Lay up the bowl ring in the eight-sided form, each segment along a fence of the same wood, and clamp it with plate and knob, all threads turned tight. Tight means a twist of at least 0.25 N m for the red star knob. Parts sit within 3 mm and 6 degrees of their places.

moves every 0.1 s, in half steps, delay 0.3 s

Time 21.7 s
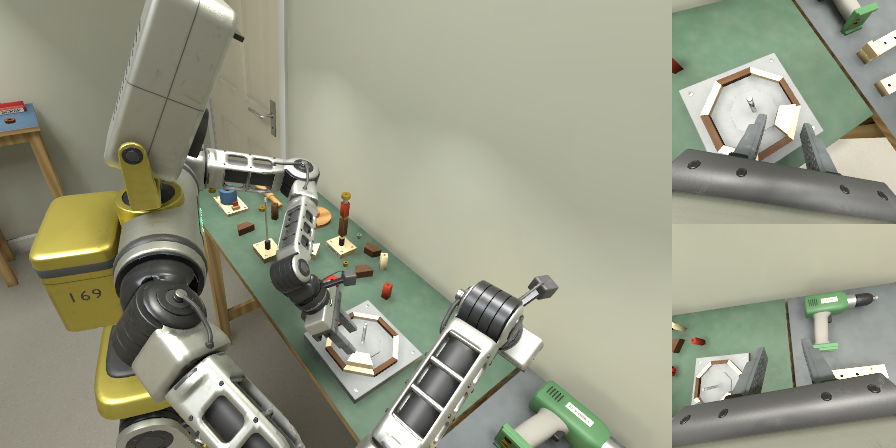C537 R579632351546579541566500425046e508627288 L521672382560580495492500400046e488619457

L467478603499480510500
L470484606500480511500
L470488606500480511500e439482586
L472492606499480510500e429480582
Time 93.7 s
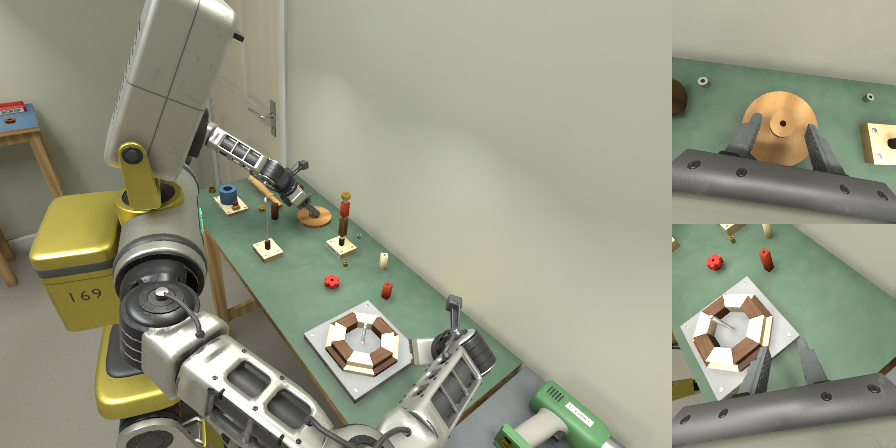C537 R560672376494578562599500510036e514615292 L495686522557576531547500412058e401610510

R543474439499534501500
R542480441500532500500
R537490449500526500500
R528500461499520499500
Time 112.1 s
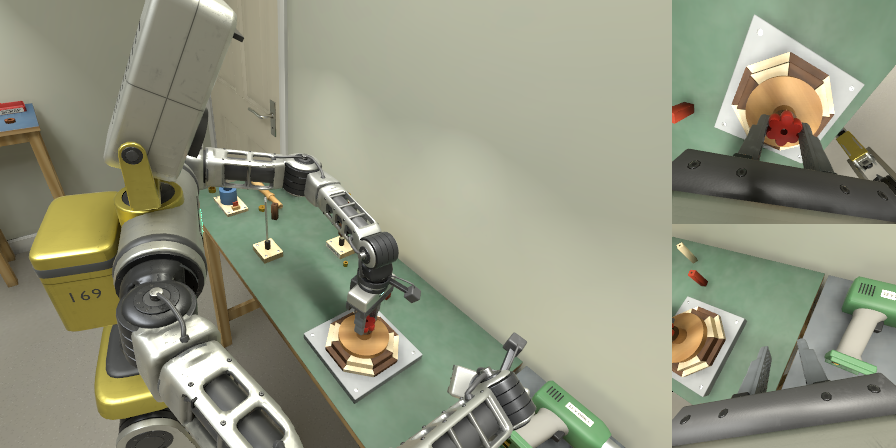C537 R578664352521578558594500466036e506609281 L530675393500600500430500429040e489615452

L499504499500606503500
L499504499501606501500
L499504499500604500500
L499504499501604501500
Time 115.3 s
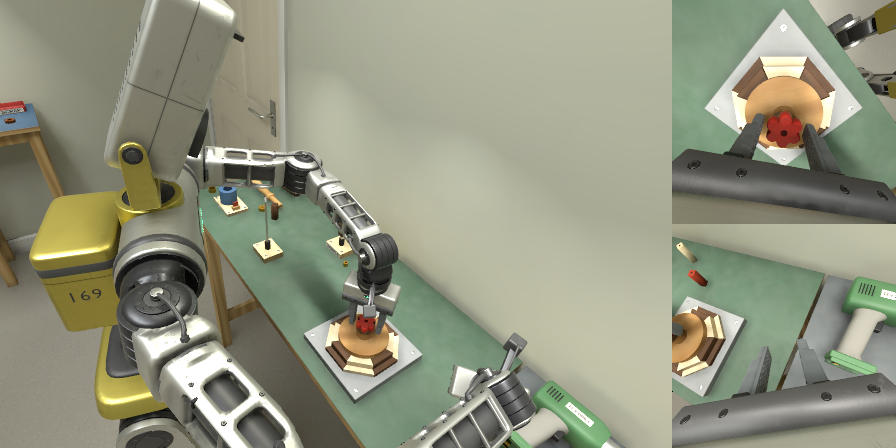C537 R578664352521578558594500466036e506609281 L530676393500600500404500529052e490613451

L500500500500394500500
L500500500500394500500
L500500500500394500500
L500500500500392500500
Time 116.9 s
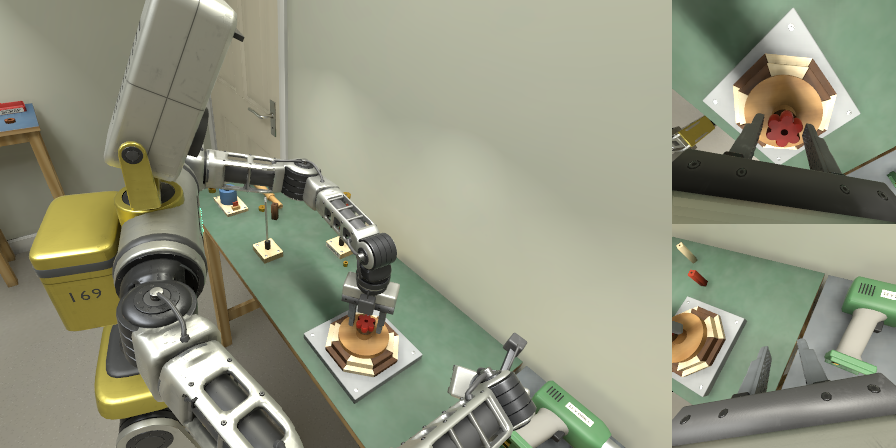C537 R578664352521578558594500466036e506609281 L530676392501600499597499476052e489618452

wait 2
L500500500500500500476
hold
L500500500
hold
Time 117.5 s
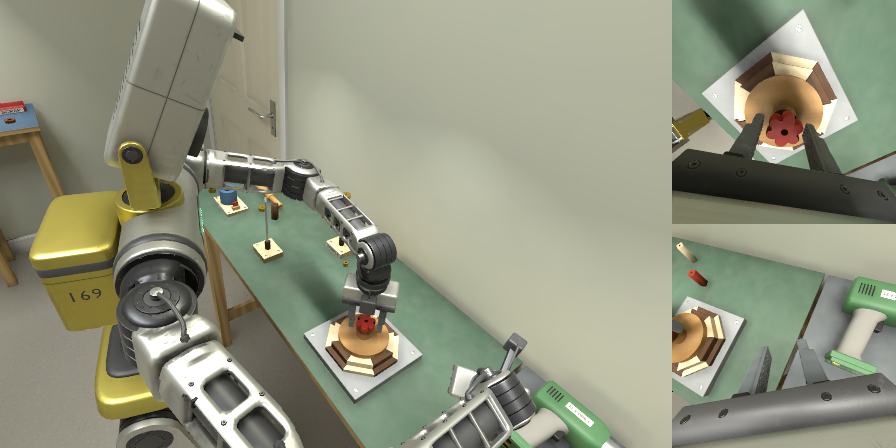C537 R578664352521578558594500466036e506609281 L530676392501600499598499479047e489619452

L500500500500508500500
L500500500500546500500
L500500500501586501500
L500500500501602501500
L500500500501606499500
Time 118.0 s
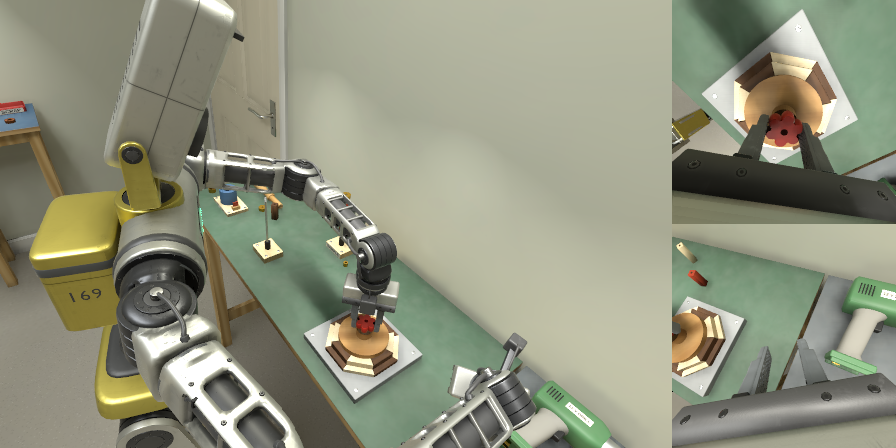C537 R578664352521578558594500466036e506609281 L530676392501600499597499477040e489619452

L500500500501606499500
L501500499501606499500
L501500499501608499500
L501500499501608499500
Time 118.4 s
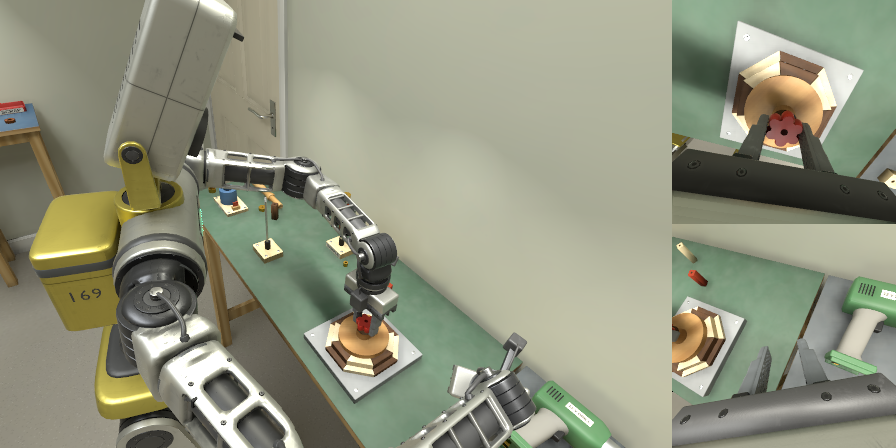C537 R578664352521578558594500466036e506609281 L530676393501600499558499419040e489617452

L501500499501608499500
L501500499501608499500
L501500499501606499500
L503500497501606499500
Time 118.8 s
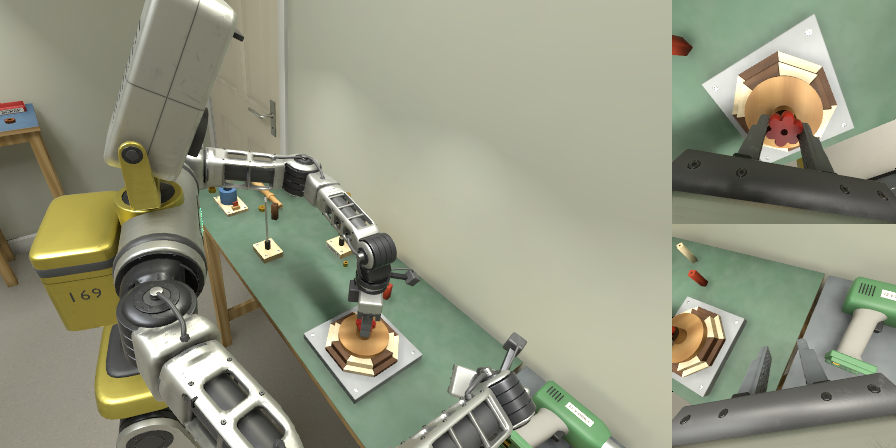C537 R578664352521578558594500466036e506609281 L530676393501600499481500402040e489615452

L503500497503608497500
L501500496503608497500
L501500496501606496500
L501500496501608496500
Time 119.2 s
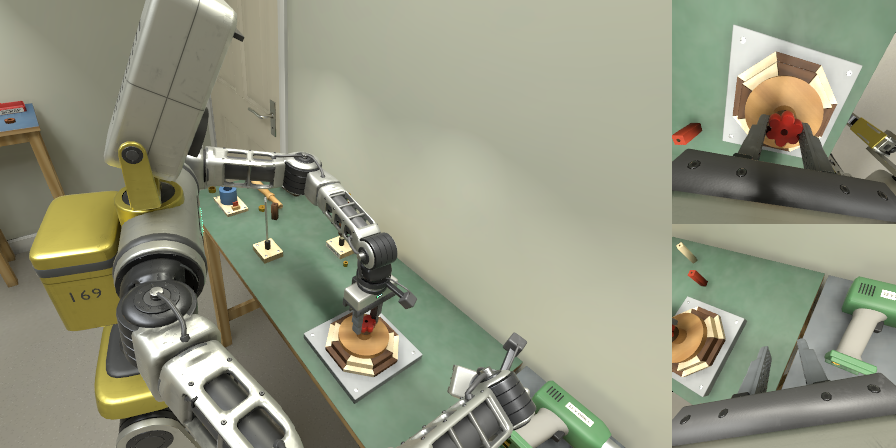C537 R578664352521578558594500466036e506609281 L530676393500600499415500447040e489614452

L500500497501608496500
L500500497500608497500
L500500497500608497500
L500500497500608497500
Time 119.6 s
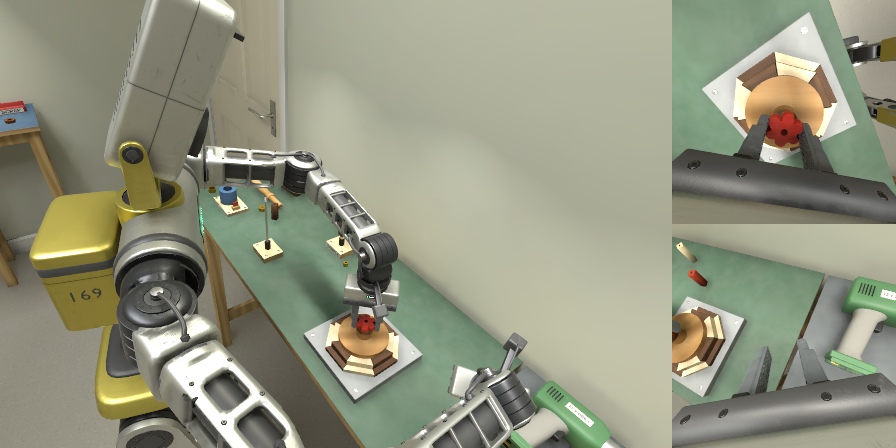C537 R578664352521578558594500466036e506609281 L530676393500600499403500525040e489613452

L498500496500606497500
L498500496500606497500
L498500496499608499500
L499500499499608499500
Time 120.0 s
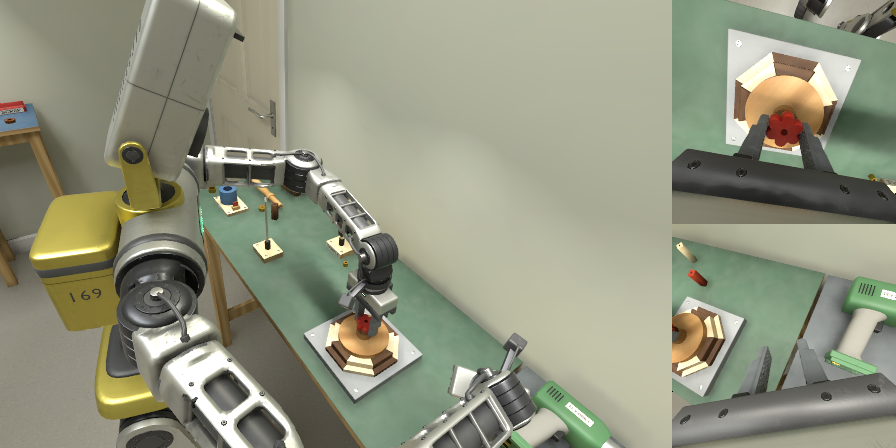C537 R578665352521578558594500466036e506609281 L530676393500600500452500588040e490612452

L499500499499608499500
L499500499500600500512
L499500499500562500500
hold
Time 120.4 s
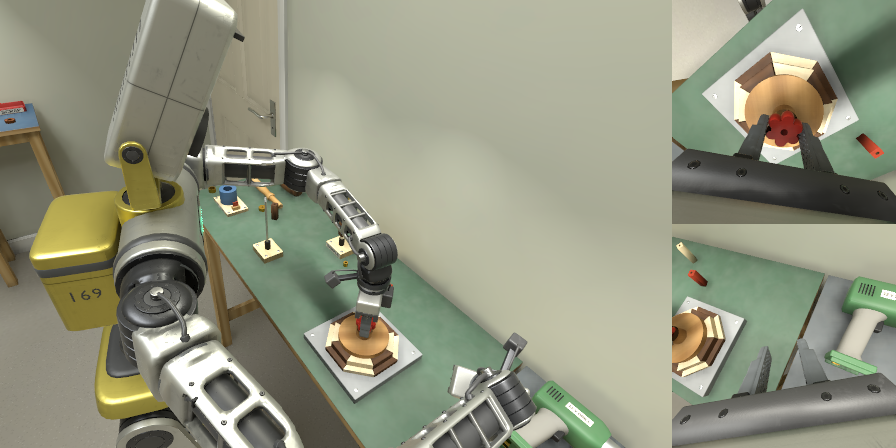C537 R578665352521578558594500466036e506609281 L530676393501600500531500595040e490612452

hold
L501500501499492501500
L500500500499454501500
L500500500500414500500
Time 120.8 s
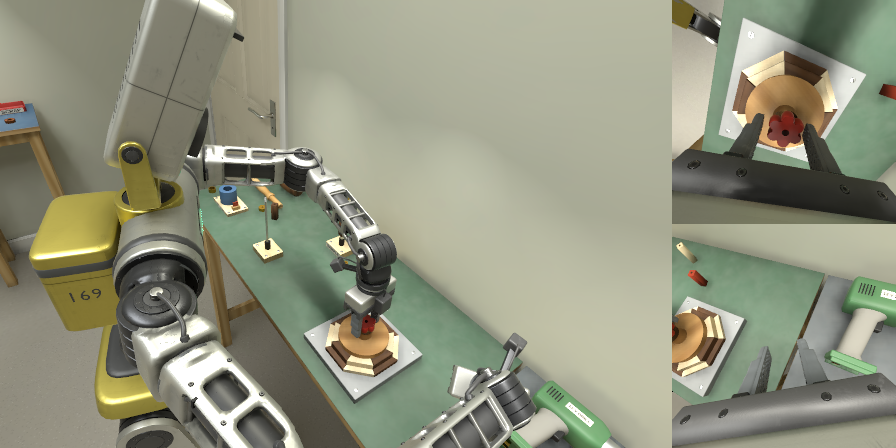C537 R578664352521578558594500466036e506609281 L530676392501600500572500570052e490611452

L500500500500398500500
L500500500499396499500
L500500500499394499500
L500500500499394501500
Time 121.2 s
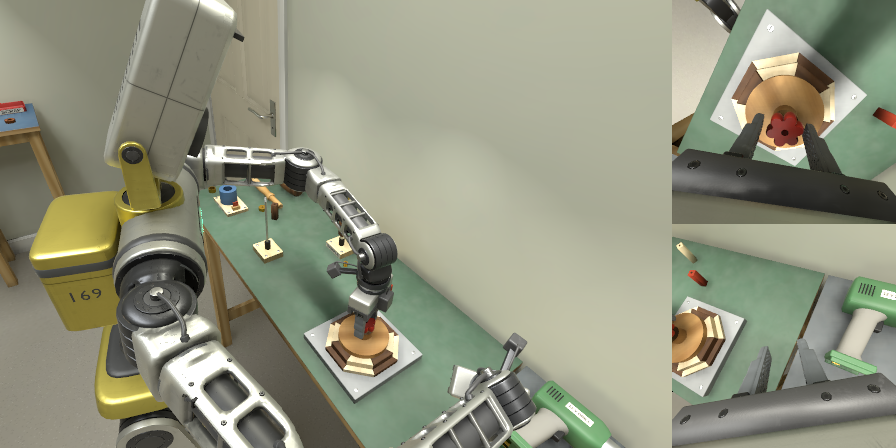C537 R578664352521578558594500466036e506609281 L530676392501600499544500590052e490611452

L500500500499394501500
L500500500499394501500
L500500500500394500500
L500500500500394500500
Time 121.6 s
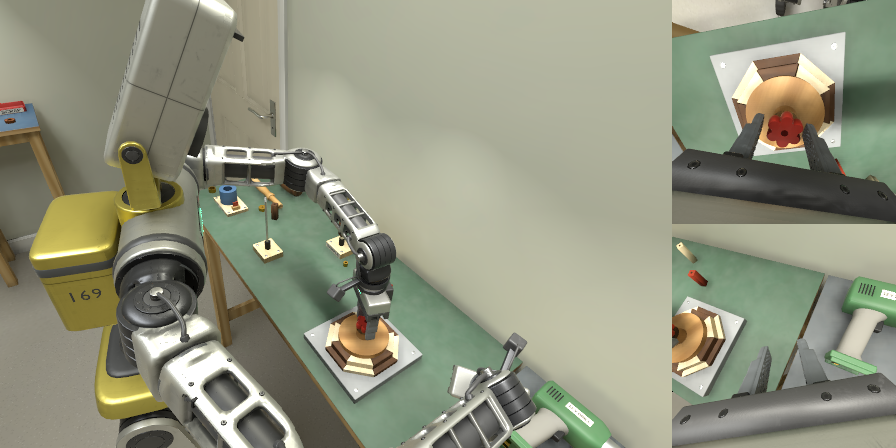C537 R578664352521578558594500466036e506609281 L530676392501600499466501594052e490612452

L500500500499396501500
L500500500497396500500
L500500503500394500500
L499500501500394500500
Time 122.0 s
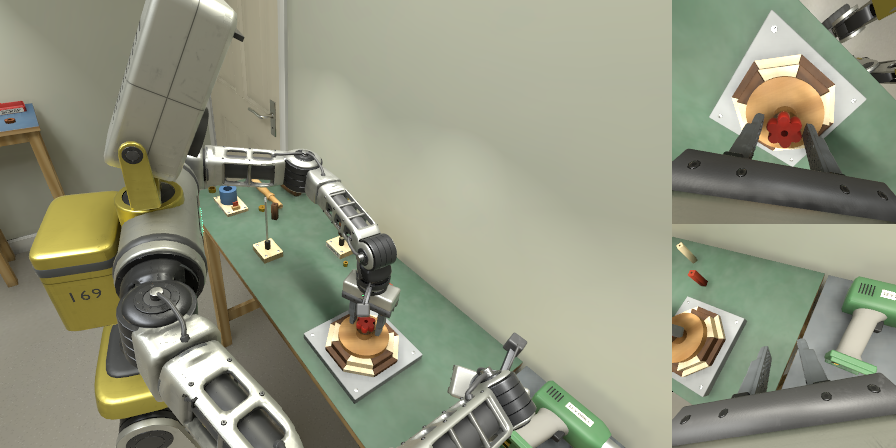C537 R578664352521578558594500466036e506609281 L530676392501600500408501540052e490612452

L500500500500394500500e500512497
L500500500500394500500
L500500500500394500500
L500500500499394499500
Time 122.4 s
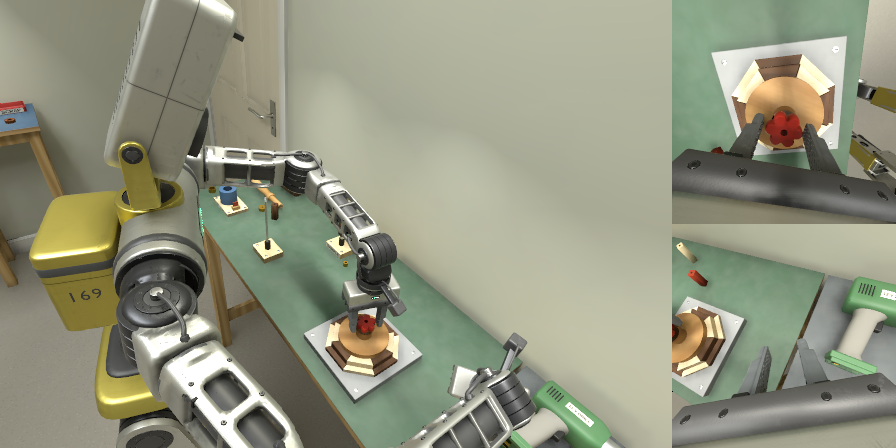C537 R578664352521578558594500466036e506609281 L530676393501600500408501462052e489613452

L500500500497394500500
L500500500499396501500
L501500501500394500500
L500500500500394500500
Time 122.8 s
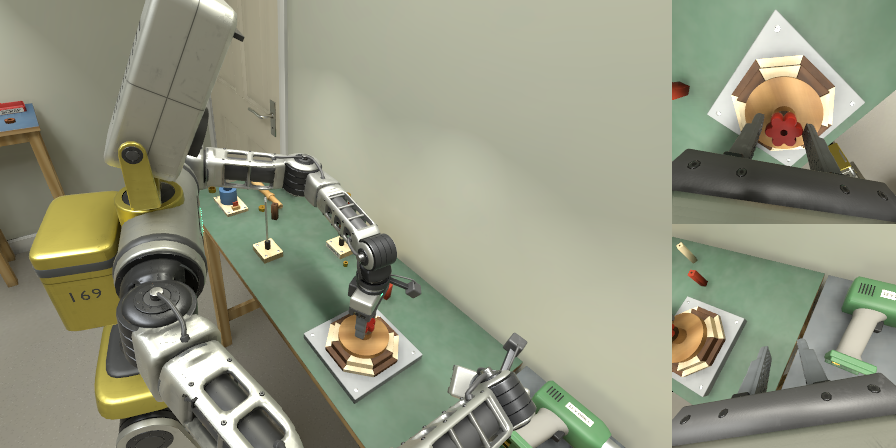C537 R578664352521578558594500466036e506609281 L530676393501600500464501407052e489615452

L500500500499394501500
L500502500499394501500
L500500500500396500500
L500500500500402500500
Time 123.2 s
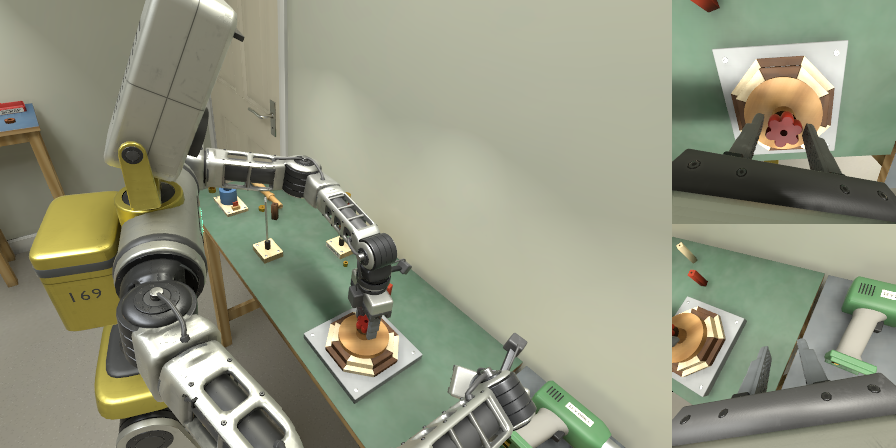C537 R578664352521578558594500466036e506609281 L530676393501600500542500409052e489617452

L500500500500438500500
hold
hold
hold
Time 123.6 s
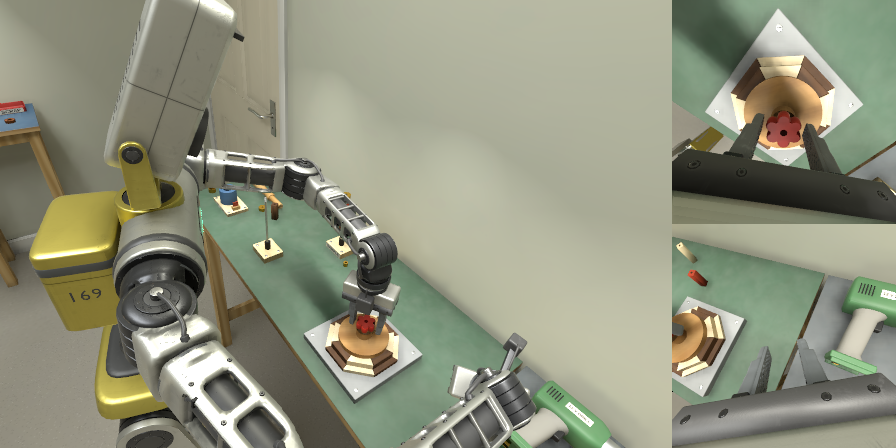C537 R578664352521578558594500466036e506609281 L530676393501600500594499466052e489618452

L500500500500500500476
hold
hold
hold
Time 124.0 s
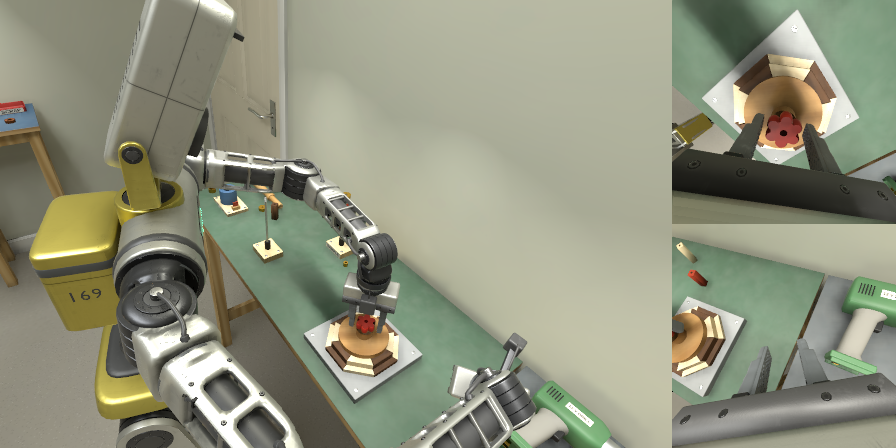C537 R578664352521578558594500466036e506609281 L530676393501600500597499475052e489618452

L500500500500524500500
L500500500500568500500
L500500500500596500500
L500500500500604500500
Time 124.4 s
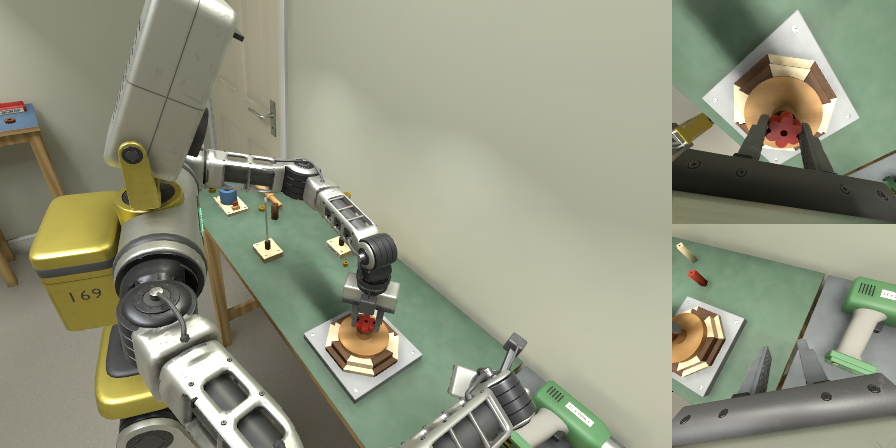C537 R578664352521578558594500466036e506609281 L530676393501600500596499472040e489618452

L500500500500606500500
L500500500500606500500
L500500500501606499500
L500500500501606499500
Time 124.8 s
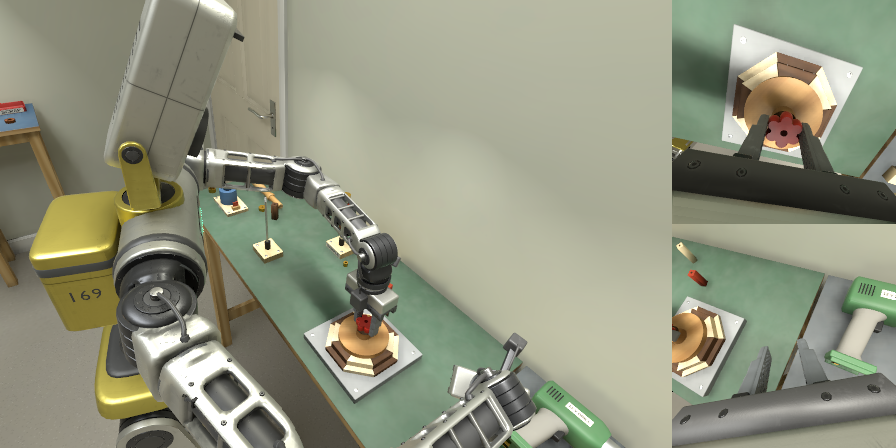C537 R578664352521578558594500466036e506609281 L530676393500600499555499416040e489617452

L500500500500606500500
L500500500501606499500
L500500500501606499500
L500500500501606499500
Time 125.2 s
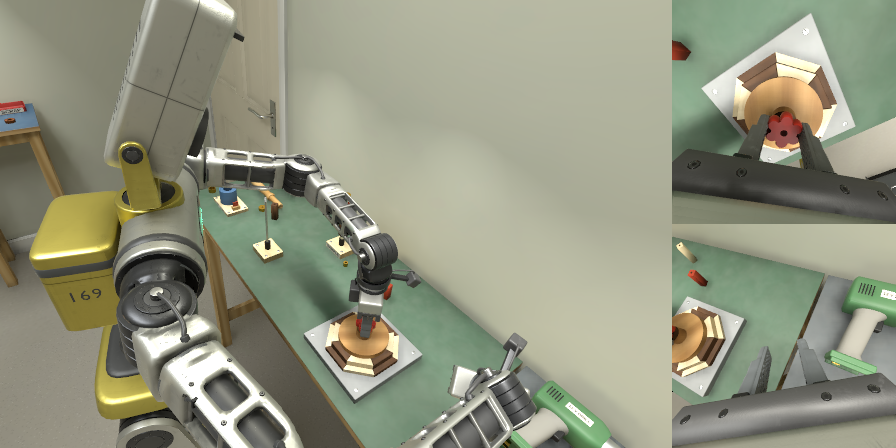C537 R578664352521578558594500466036e506609281 L530676393500600499477499403040e489615452

L500500500501606499500
L500500500501606499500
L501500501501606499500
L501500501501606499500
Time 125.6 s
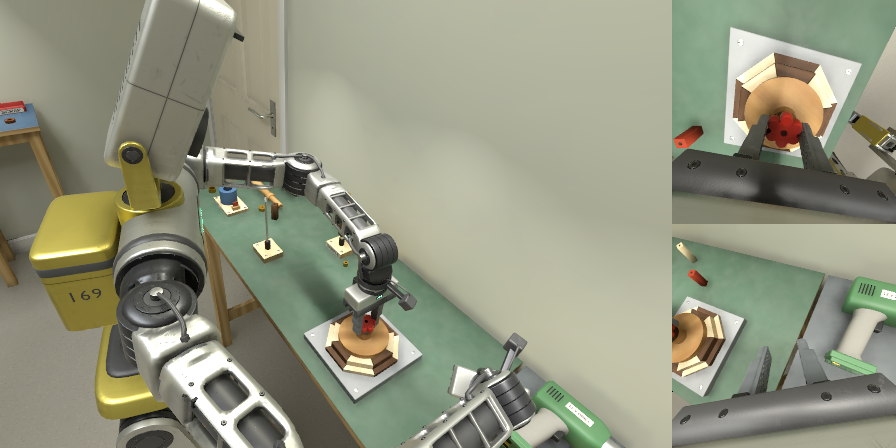C537 R578664352521578558594500466036e506609281 L530676393500600500414500449040e489614452

L501500501500606497500
L501500501500606497500
L501500501500606497500
L501500501500606497500
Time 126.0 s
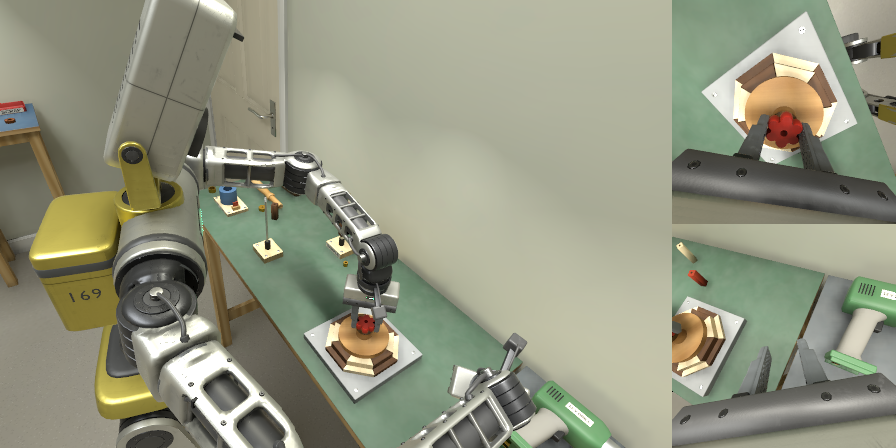C537 R578664352521578558594500466036e506609281 L530676393500600500404500527040e490613452

L501500501500604497500
L501500501499604499500
L503500500500606500500
L503500500500606500500
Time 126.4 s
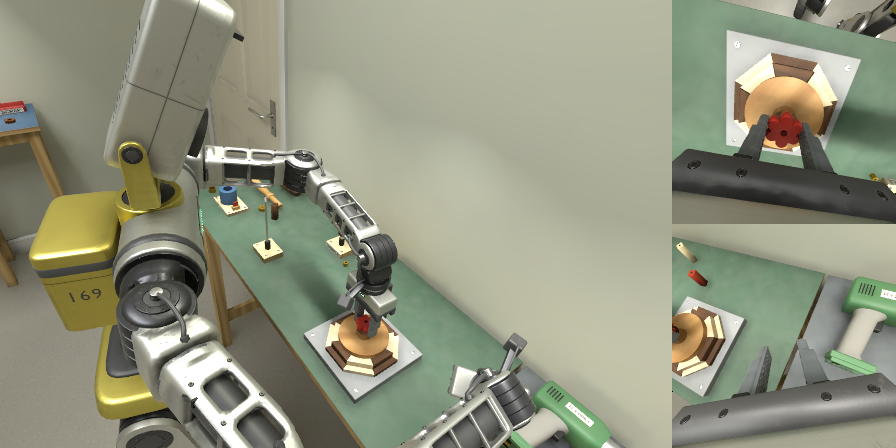C537 R578664352521578558594500466036e506609281 L530676393500600500453500588040e490612452

L503500500500606500500
L503500500500606500500
L501500499500582500512
L501500499500538500500
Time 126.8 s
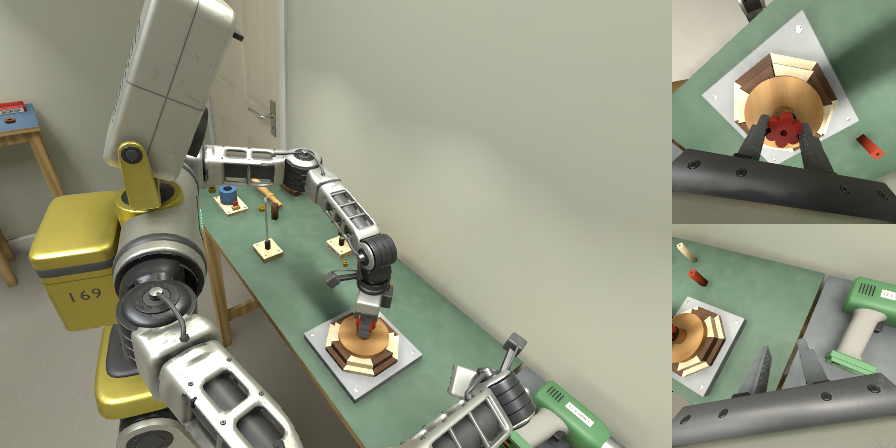C537 R578664352521578558594500466036e506609281 L530676393500600500531500595040e490612452

L500500500500510500500
hold
L500500500500474500500
L500500500500430500500
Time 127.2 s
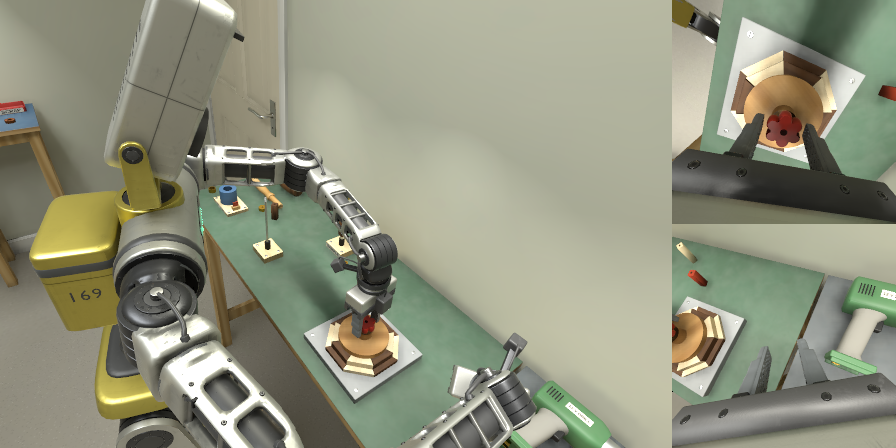C537 R578665352521578558594500466036e506609281 L530677393501600500571500570052e490611452

L500500500500402500500
L500500500500394500500
L500500500499394499500
L499500499499394499500
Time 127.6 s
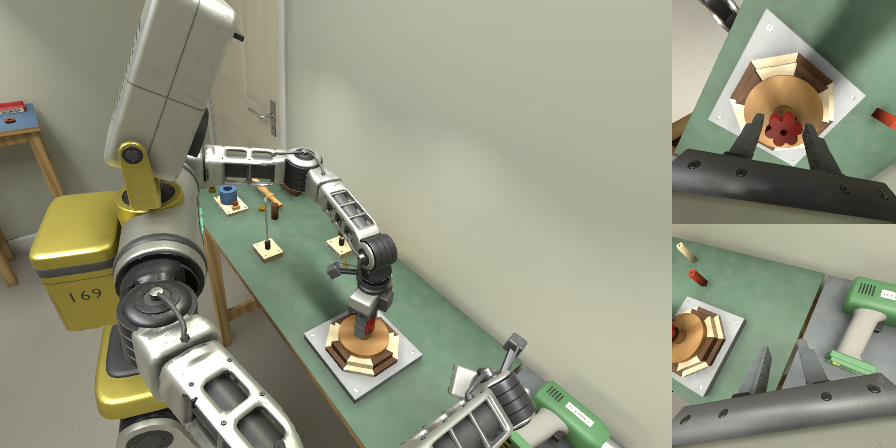C537 R578664352521578558594500466036e506609281 L530676393501600500543500590052e490611452

L500500500499392501500
L500500500499392501500
L500500500500392500500
L499500499500394500500
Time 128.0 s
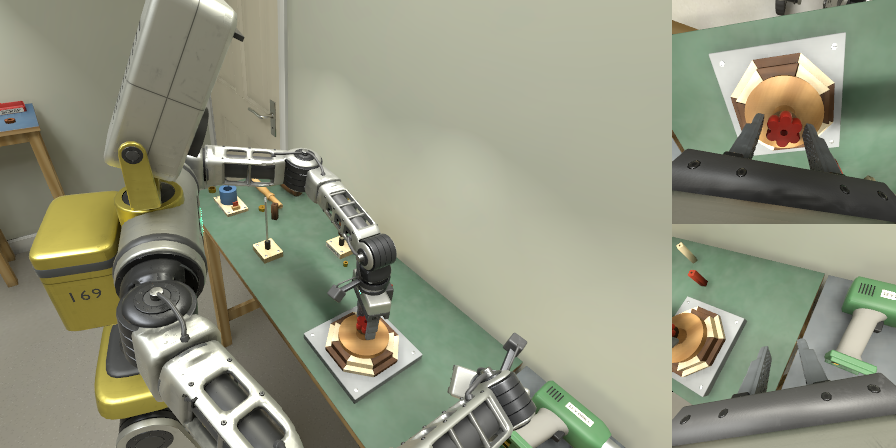C537 R578664352521578558594500466036e506609281 L530676393501600500464500593052e490612452

L499500499500394500500
L500500500500392500500
L500500500499392499500
L500500500499394499500
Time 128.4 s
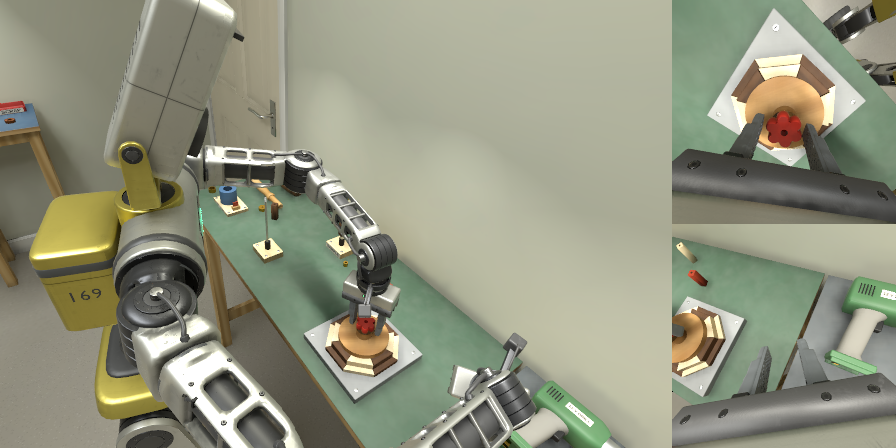C537 R578664352521578558594500466036e506609281 L530676393500600500407500538052e490612452

L500500500500394500500e497510503
L500500500500392500500
L500500500500392500500
L500500500500392500500
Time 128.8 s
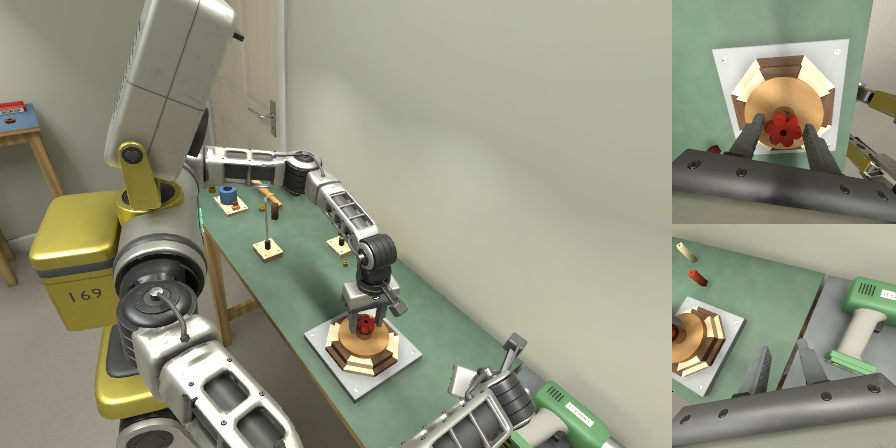C537 R578664352521578558594500466036e506609281 L530676393501600500409501458052e490613452

L500502500500392500500
L500500500499394499500
L500500500499394499500
L500500500499392501500
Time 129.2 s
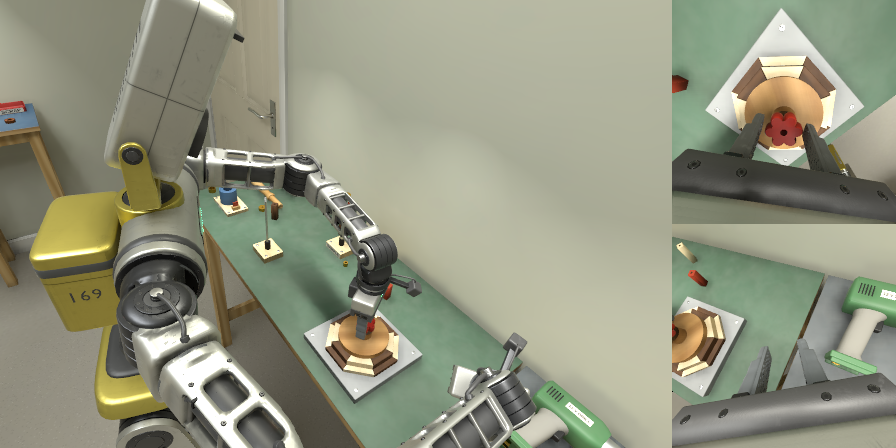C537 R578664352521578558594500466036e506610281 L530676393500600500469500405052e489615452

L500500500499392501500
L500500500500394500500
L500500500500392500500
L500500500500392500500
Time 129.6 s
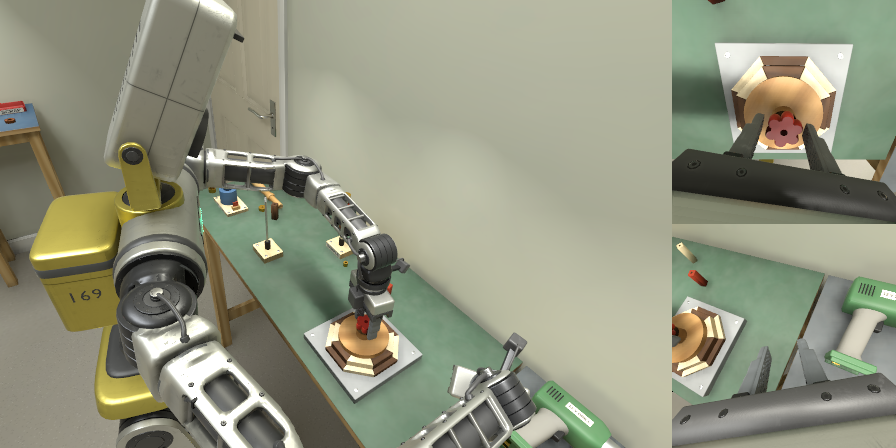C537 R578664352521578558594500466036e506610281 L530676393500600499549499413052e489616452

L500500500500418500500
L500500500500462500500
L500500500500490500500
hold
